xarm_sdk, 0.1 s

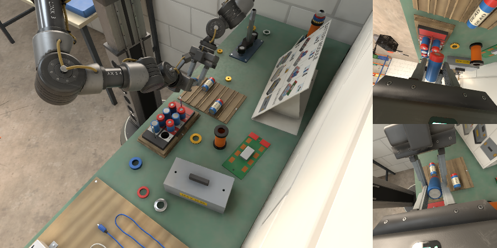R 374 -42 983, -12 70 -71, 99 17 0, 31. L 370 -19 968, 12 -70 -71, 99 16 0, 41. Base. Camera 894 -529 1708, -43 38 -82, 70 71 -4
right.set_servo_cartesian([374.1, -42.2, 983.1, -179.8, -45.1, 99.4])
right.set_gripper_position(239)
left.set_servo_cartesian([370.5, -19.3, 967.5, 180.0, 44.9, 99.4])
left.set_gripper_position(314)
base.move(0.0, 0.0, 0.0)

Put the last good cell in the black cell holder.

right.set_servo_cartesian([374.4, -42.7, 984.2, -179.9, -45.2, 99.5])
right.set_gripper_position(0)
left.set_servo_cartesian([370.3, -18.5, 968.4, 180.0, 44.9, 99.5])
